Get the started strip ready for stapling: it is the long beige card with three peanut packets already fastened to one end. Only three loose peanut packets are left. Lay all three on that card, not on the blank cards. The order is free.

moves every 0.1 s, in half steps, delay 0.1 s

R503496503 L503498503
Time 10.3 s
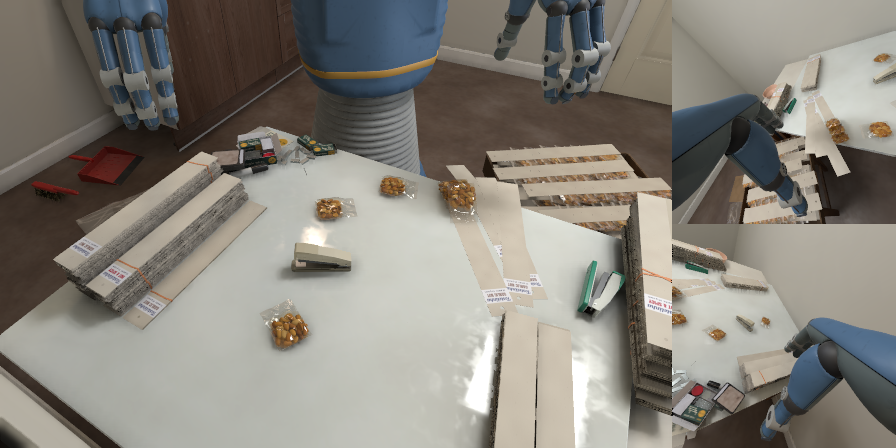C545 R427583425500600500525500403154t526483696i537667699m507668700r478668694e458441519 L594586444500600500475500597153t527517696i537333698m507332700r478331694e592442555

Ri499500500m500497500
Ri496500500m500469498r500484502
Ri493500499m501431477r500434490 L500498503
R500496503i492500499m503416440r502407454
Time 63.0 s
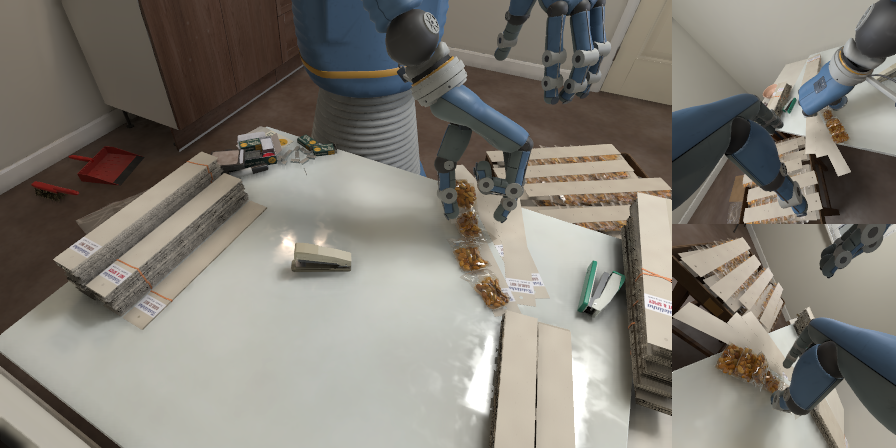C545 R565625391496590457600499490038t526531698i526619700m511570619r481565606e479491478 L594586444500600500475500597153t527517696i537333698m507332700r478331694e591441555

R483480447493486495500
R478492432492484494500
R479506430492482494500
R483516439491484492500
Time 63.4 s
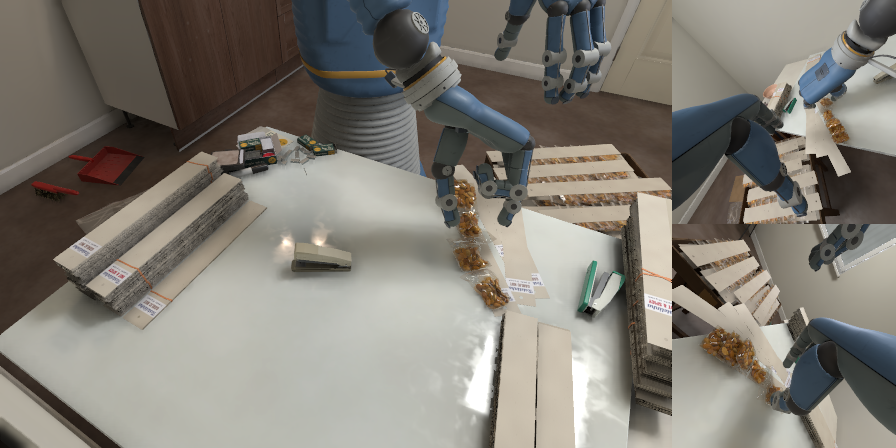C545 R563622381503589454600497499039t526530698i526620700m511570619r481565606e476493477 L594586444500600500475500597153t527517696i537333698m507332700r478331694e591442555

R489528458492488494500
R491534474493494495500
R497536490
R500532497
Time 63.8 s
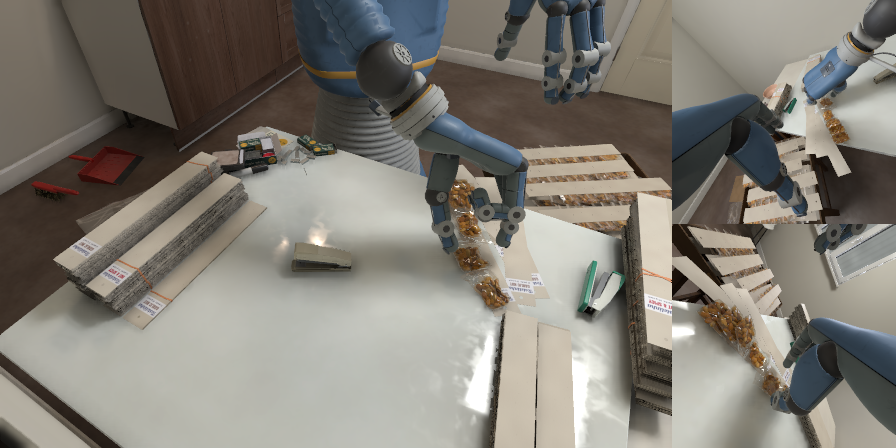C545 R561627373509587452600494507039t526530698i526620700m511570619r481565606e472505472 L594586444500600500475500597153t527517696i537333698m507332700r478331694e591441555

R503524503
R504514505
R509506505
R515498503
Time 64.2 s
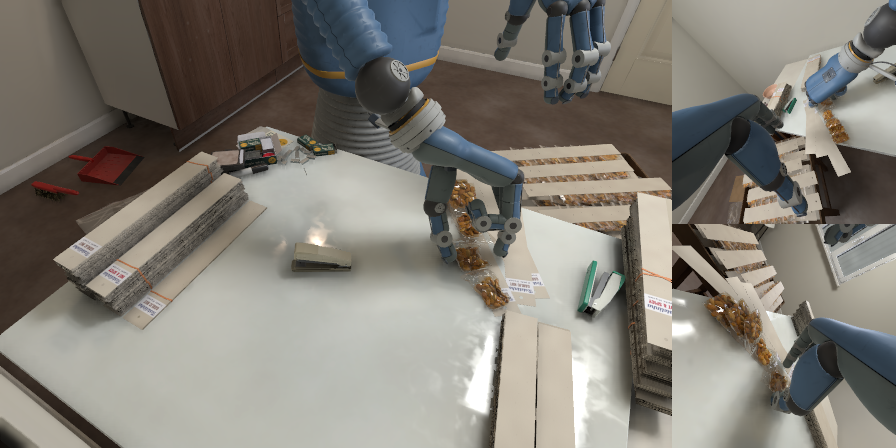C545 R561632373509587451600493506040t526530698i526620700m511570619r481565606e471510471 L594586444500600500475500597153t527517696i537333698m507332700r478331694e591441555

R521498504
R525498505
R525498505
R525498505t501501500
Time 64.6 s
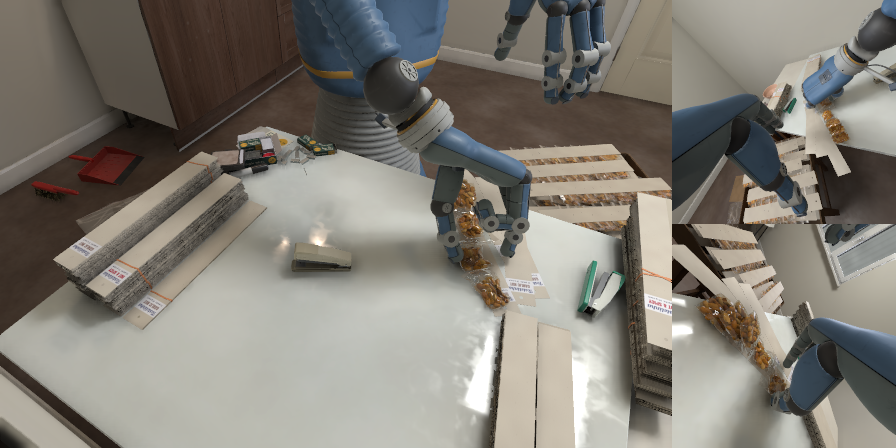C545 R565632373509587451600493506040t526529698i526620700m511570619r481565606e474510471 L594586444500600500475500597153t527517696i537333698m507332700r478331694e591441555

R522498505
R519498505
Rt502501500
R505496503
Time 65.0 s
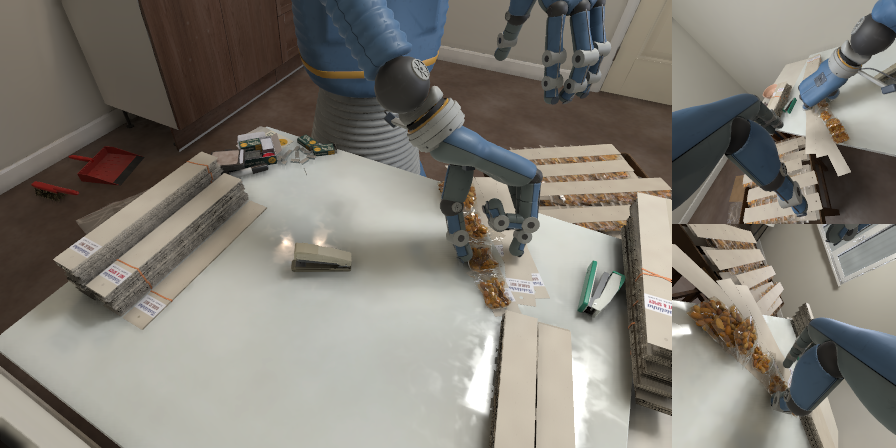C545 R569632373509587451600494506040t526529698i526620700m511570619r481565606e477511471 L594586444500600500475500597153t527517696i537333698m507332700r478331694e591441555

R497490503
R491480502499500498500
R489466499t501501500e505492503
R489454493497500500500e508486506
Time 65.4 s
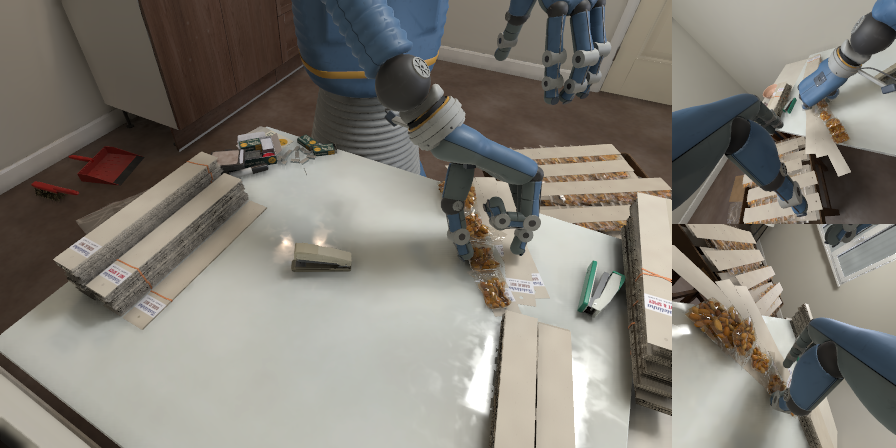C545 R568631373509586450600494506040t527530698i526620700m511570619r481565606e477510471 L594586444500600500475500597153t527517696i537333698m507332700r478331694e591441555

R491452476496500498500t499500500e522496505
R490460456494500499500e525516503
R491474438492502499500
R493488431490502500500
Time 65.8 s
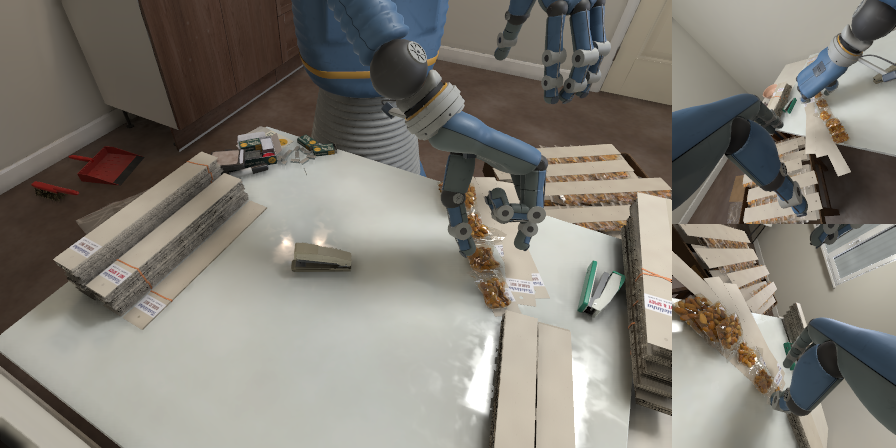C545 R567623368510585448600493507039t527530698i526620700m511570619r481565606e477507472 L594586444500600500475500597153t527517696i537333698m507332700r478331694e591441555

R496502441490502500500
R496508457490500500500
R498504478
R499500493
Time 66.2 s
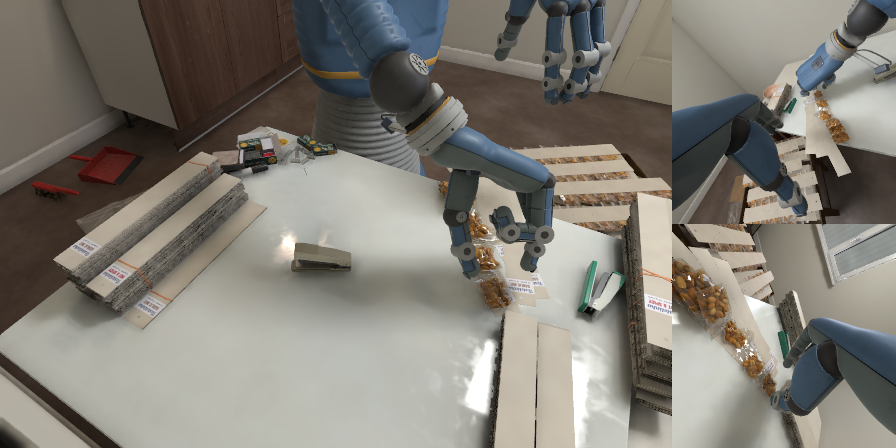C545 R566624357509583445600494507039t526530698i526620700m511570619r481565606e481514471 L594586444500600500475500597153t527517696i537333698m507332700r478331694e591442555

hold
hold
hold
hold
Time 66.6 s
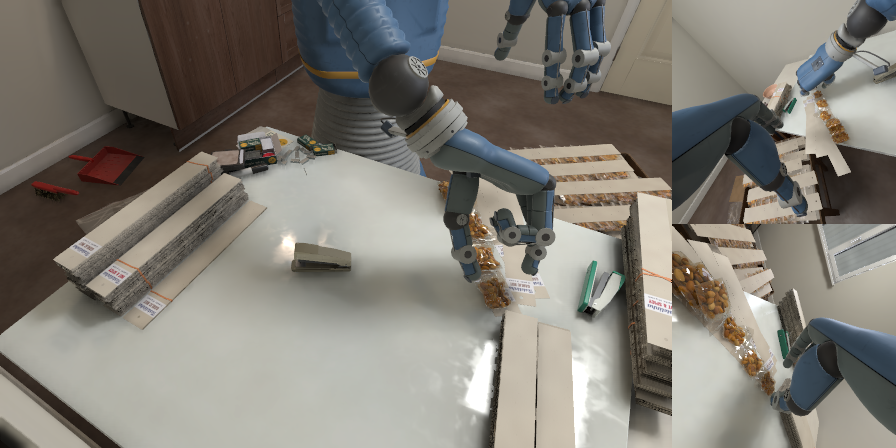C545 R566624357509582443600493507039t526530698i526620700m511570619r481565606e480515471 L594586444500600500475500597153t527517696i537333698m507332700r478331694e591441556

hold
hold
hold
hold
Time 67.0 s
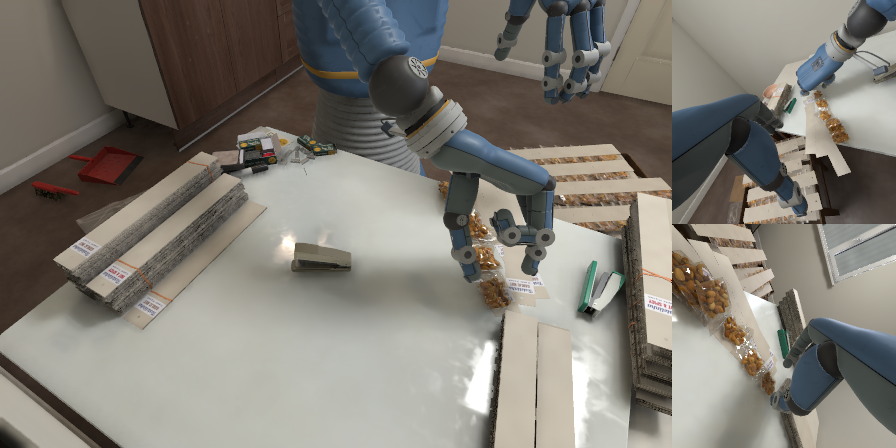C545 R566624357509582443600493507039t526530698i526620700m511570619r481565606e480515471 L594586444500600500475500597153t527517696i537333698m507332700r478331694e591441556

hold
hold
hold
hold
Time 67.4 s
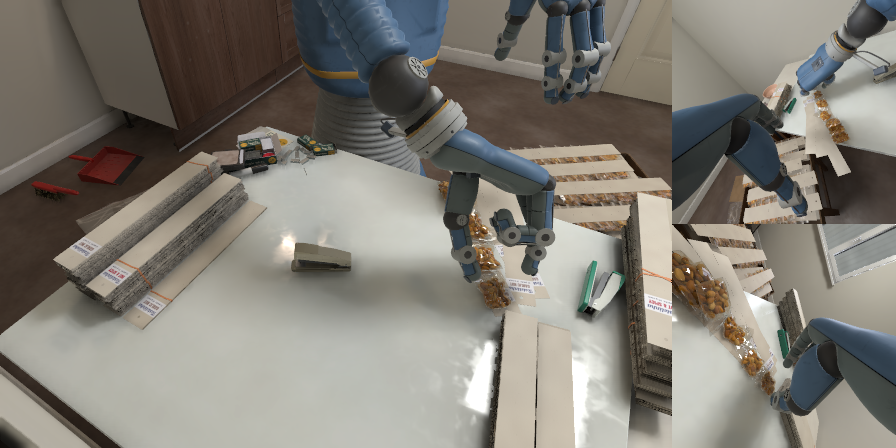C545 R566624357509582443600493507039t526530698i526620700m511570619r481565606e480515471 L594586444500600500475500597153t527517696i537333698m507332700r478331694e591441556

R499490511
R499484521501500502500
R503478542505500506500
R508478563509500508500
R511482586513500513500
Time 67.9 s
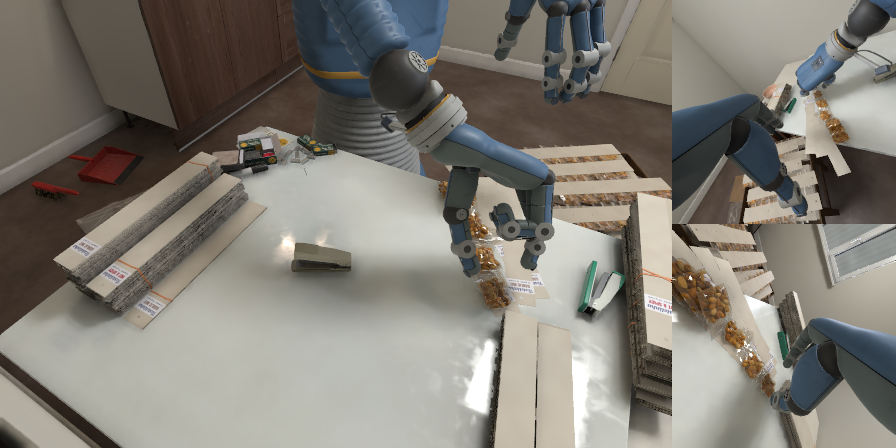C545 R566622359509582444600494507039t526530698i526620700m511570619r481565606e479512472 L594586444500600500475500597153t527517696i537333698m507332700r478331694e591441556

R514490602515502516500
R514498610515500519500e570436538
R513504608517500517500e574446540
R509514596514500514500e569464534
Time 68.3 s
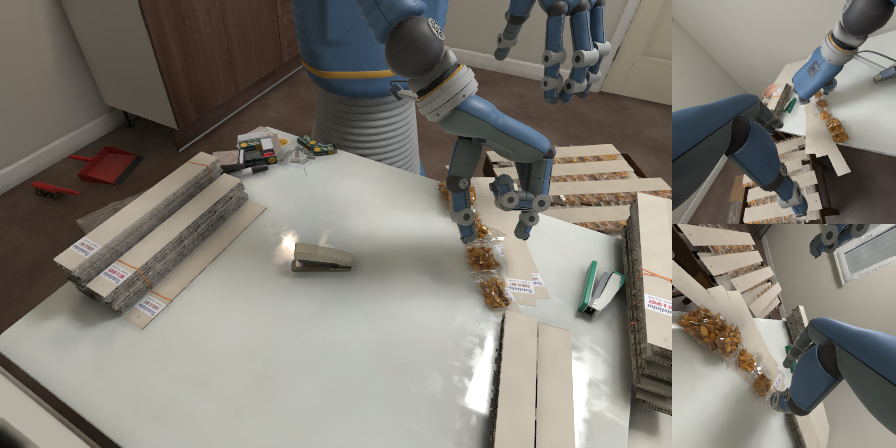C545 R568621376502587450600501506039t526530698i526620700m511570619r481565606e484497477 L594586444500600500475500597153t527517696i537333698m507332700r478331694e592441555

R505522576512502511500e557486523
R502530550509502508500e543510509
R502534527
R499534511
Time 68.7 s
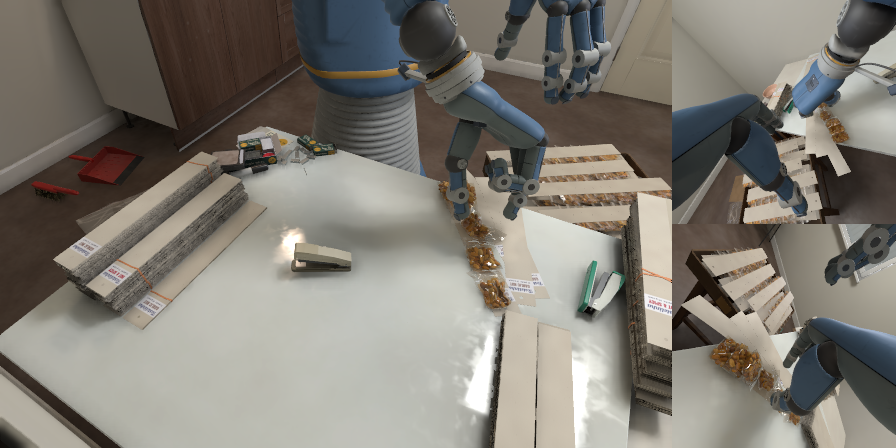C545 R569624390496590456600508506039t526530698i526620700m511570619r481565606e491490481 L594586444500600500475500597153t527517696i537333698m507332700r478331694e592442555

R497534505
R497522503
R495510497
R491500492500500500500
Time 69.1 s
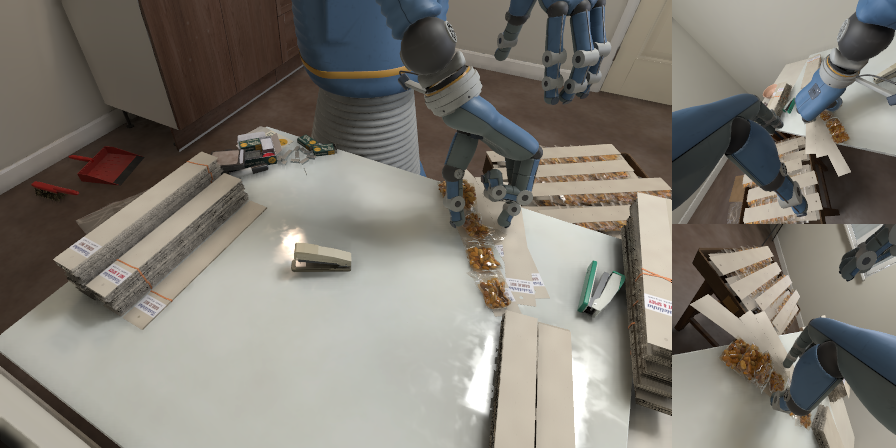C545 R569631391495590457599509506039t526530698i526620700m511570619r481565606e491494480 L594586444500600500475500597153t527517696i537333698m507332700r478331694e591442555

R484498490
R481498487
R480498485
R480496485
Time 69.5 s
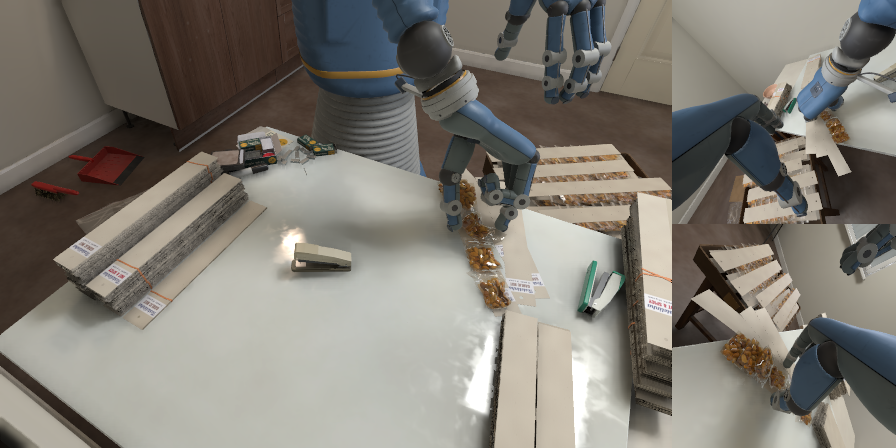C545 R567631389495590457599509506039t526530698i526620700m511570619r481565606e491495479 L594586444500600500475500597153t527517696i537333698m507332700r478331694e591441555

R481496487
R488494492
hold
R504488505
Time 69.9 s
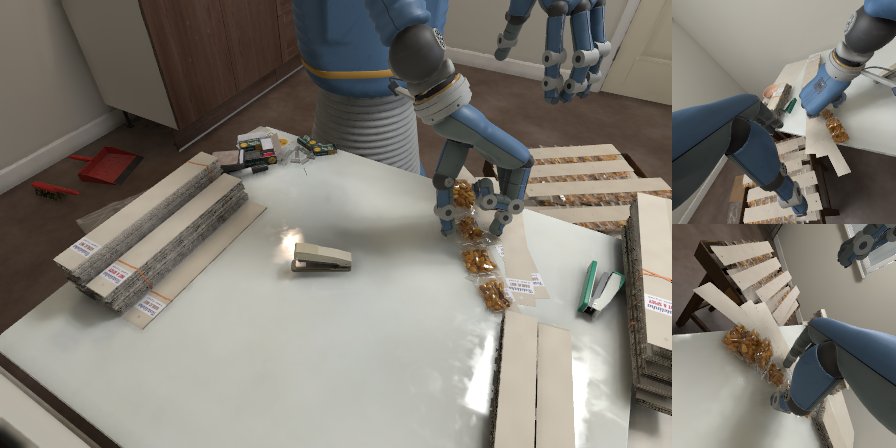C545 R564631387495590457599509506039t526530698i526620700m511570619r481565606e489496478 L594586444500600500475500597153t527517696i537333698m507332700r478331694e591441555

R509480508
R510466510499500498500
R506458508500500497500
R499452506501500494500
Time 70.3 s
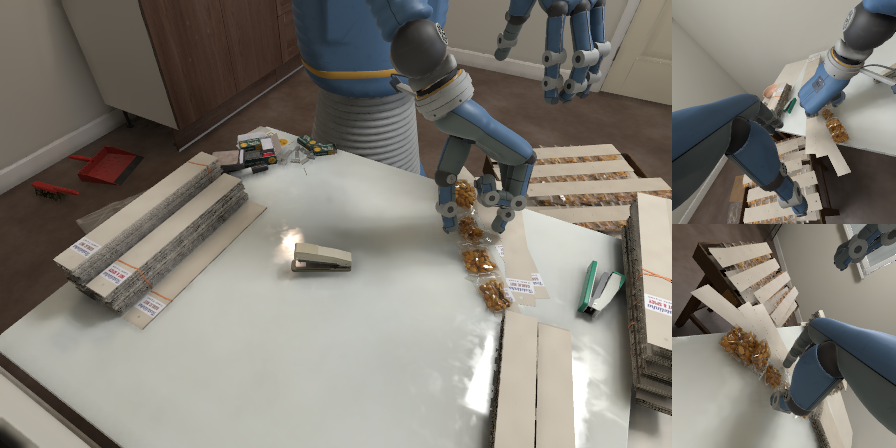C545 R565629387495590457599509506039t526530698i526620700m511570619r481565606e489494479 L594586444500600500475500597153t527517696i537333698m507332700r478331694e591441555

R496452501501500492500
R491462502501500489500
R491474502503500487500
R494484502
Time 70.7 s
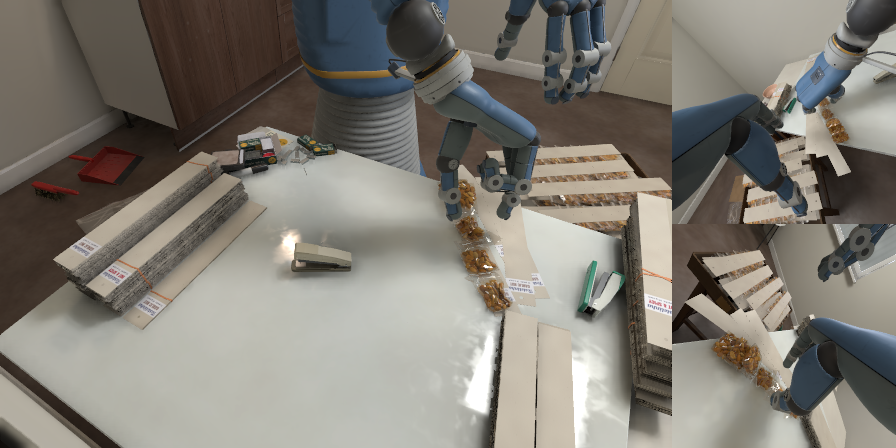C545 R565621387499590457600504506039t526530698i526620700m511570619r481565606e484490480 L594586444500600500475500597153t527517696i537333698m507332700r478331694e591441555

hold
R500496503
hold
hold
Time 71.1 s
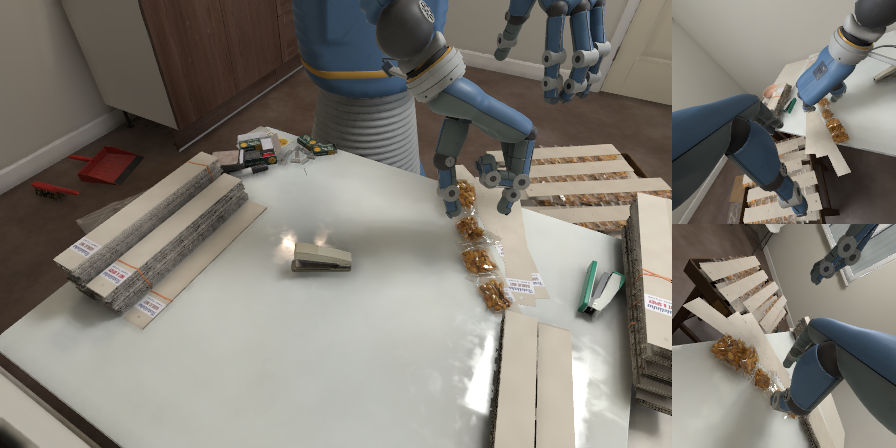C545 R564620387502591458600500506039t526530698i526620700m511570619r481565606e480490479 L594586444500600500475500597153t527517696i537333698m507332700r478331694e591442555

hold
hold
hold
R489492506499502498500t500496500i500504500
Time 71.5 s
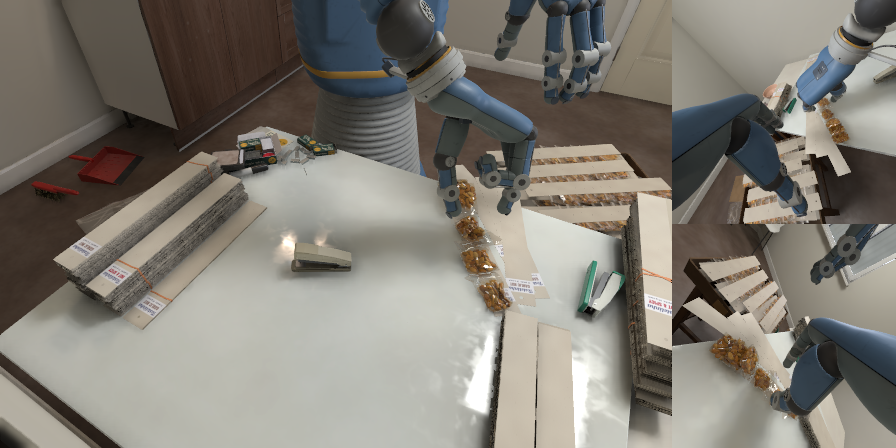C545 R564620387502591458600500506039t526530698i526620700m511570619r481565606e480490479 L594586444500600500475500597153t527517696i537333698m507332700r478331694e591441555

R473484511499504498500t500487500i500512500e491492502
R442466521500510500500t500482500i500517500e465466511
R416446530500512500500e444444520
R397428535500516500500t500493500
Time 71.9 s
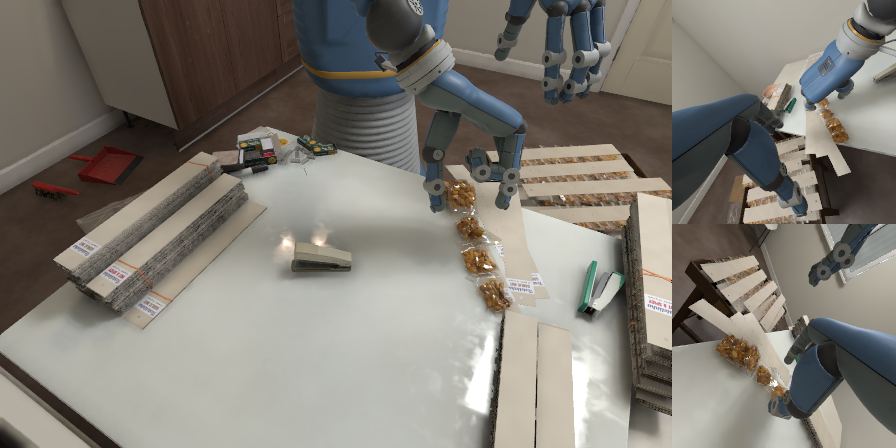C545 R558617389501590457600500503061t526516698i526634700m511570619r481565606e476487480 L594586444500600500475500597153t527517696i537333698m507332700r478331694e592442555

R389418539501516502500
R388420540503518500500
R388430540504518502500
R389452539504518502500
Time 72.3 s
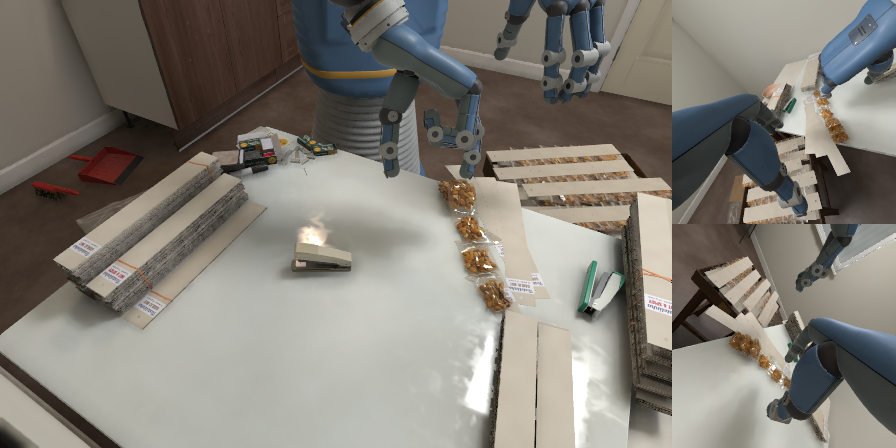C545 R539603396498590456600499492067t526511698i526637700m511570619r481565606e458472487 L594586444500600500475500597153t527517696i537333698m507332700r478331694e592442555

R395472536504518502500
R417488529503514503500
R444496520503510503500
R475498513
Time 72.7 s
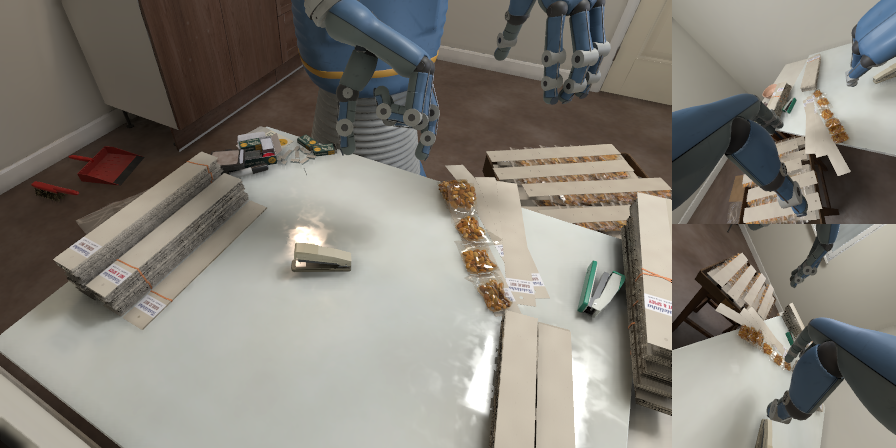C545 R522598402494590457599498483067t526511698i526637700m511570619r481565606e442465495 L594586444500600500475500597153t527517696i537333698m507332700r478331694e592442555

hold
hold
hold
hold
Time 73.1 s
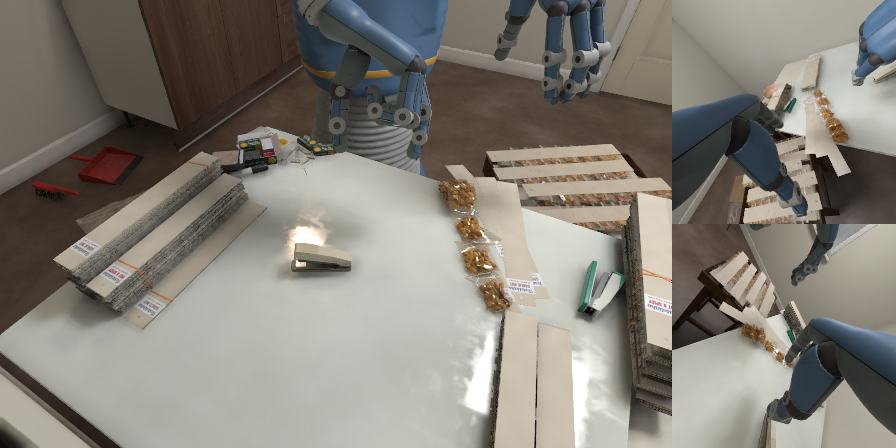C545 R520598403493590458598499482067t526511698i526637700m511570619r481565606e440463496 L594586444500600500475500597153t527517696i537333698m507332700r478331694e592442555

hold
hold
hold
hold
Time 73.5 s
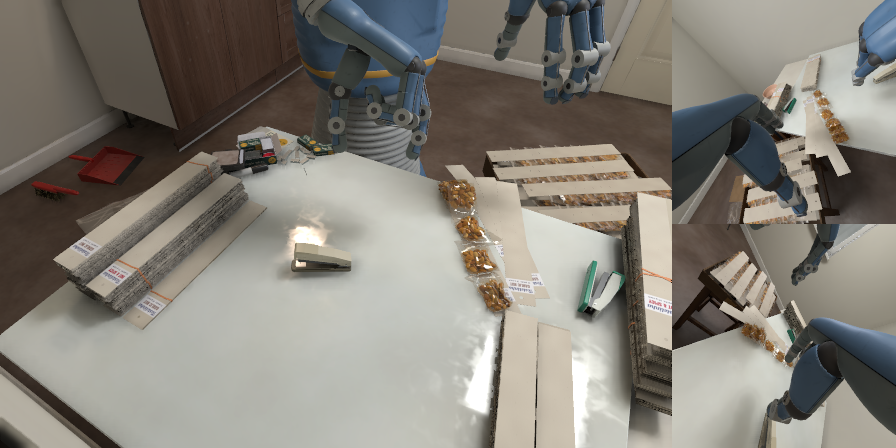C545 R520598403492590458598500482067t526511698i526637700m511570619r481565606e441463496 L594586444500600500475500597153t527517696i537333698m507332700r478331694e591442555

R501496502
hold
hold
hold
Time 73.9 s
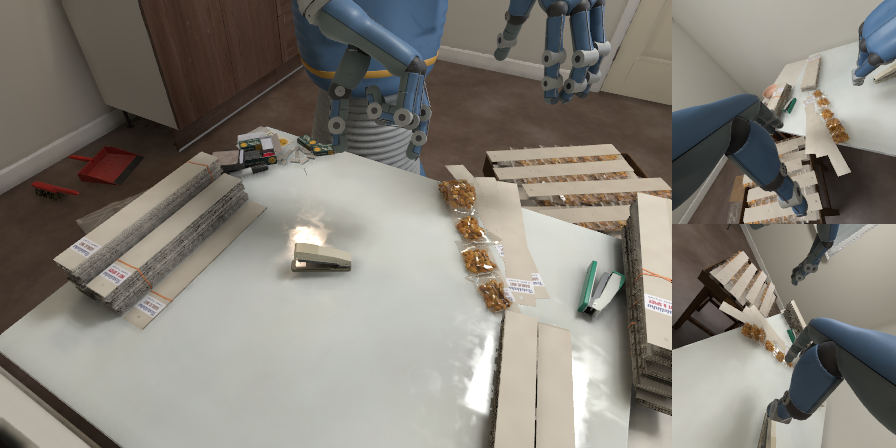C545 R520598403492590458598500482067t526511698i526637700m511570619r481565606e442463496 L594586444500600500475500597153t527517696i537333698m507332700r478331694e592442555

hold
